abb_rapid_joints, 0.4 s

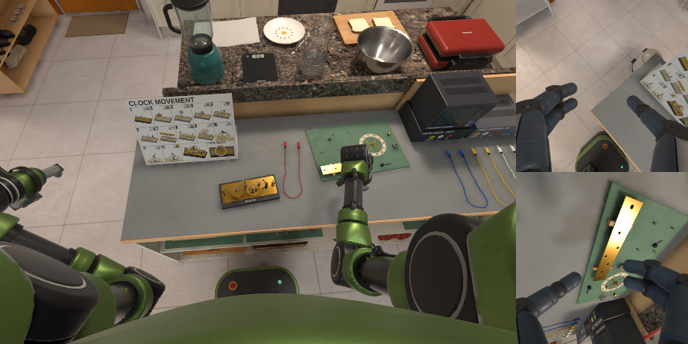R joints 17 3 83 -30 -89 -34, 506 -419 110, 45 -20 -87, 82 47 32, 51, tips 0 -34 132, 12 33 133, -12 34 132. L joints 59 3 132 49 -106 91, 388 531 416, 39 38 -84, 70 -71 0, 67, tips 0 43 145, 12 -41 147, -12 -41 147. Torso joints 817. Base. Camera 95 -10 1002, 44 -3 -90, -7 -100 0
T_ROB_R: MoveAbsJ [17.0,3.2,83.2,-29.6,-89.0,-33.6], vmax, fine, tool0;
T_ROB_R: g_MoveTo 50.9;
T_ROB_R: Set_thumb [0.0,-34.4,131.7];
T_ROB_R: Set_index [11.5,33.5,132.8];
T_ROB_R: Set_middle [-11.5,33.7,132.3];
T_ROB_L: MoveAbsJ [58.7,3.1,131.9,49.1,-106.0,90.7], vmax, fine, tool0;
T_ROB_L: g_MoveTo 66.8;
T_ROB_L: Set_thumb [0.0,42.6,145.1];
T_ROB_L: Set_index [11.5,-41.4,146.5];
T_ROB_L: Set_middle [-11.5,-41.1,146.7];
Set_torso [817.3];
Set_base [0.0,0.0,0.0];

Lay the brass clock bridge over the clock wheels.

T_ROB_R: MoveAbsJ [16.7,3.1,83.4,-29.7,-89.2,-33.4], vmax, fine, tool0;
T_ROB_R: g_MoveTo 51.0;
T_ROB_R: Set_thumb [0.0,-34.4,131.3];
T_ROB_R: Set_index [11.5,33.5,132.4];
T_ROB_R: Set_middle [-11.5,34.0,132.4];
T_ROB_L: MoveAbsJ [58.9,3.3,131.5,49.2,-106.1,90.5], vmax, fine, tool0;
T_ROB_L: g_MoveTo 66.5;
T_ROB_L: Set_thumb [0.0,42.4,145.1];
T_ROB_L: Set_index [11.5,-41.0,146.5];
T_ROB_L: Set_middle [-11.5,-41.3,146.5];
Set_base [-0.1,-21.0,0.0];
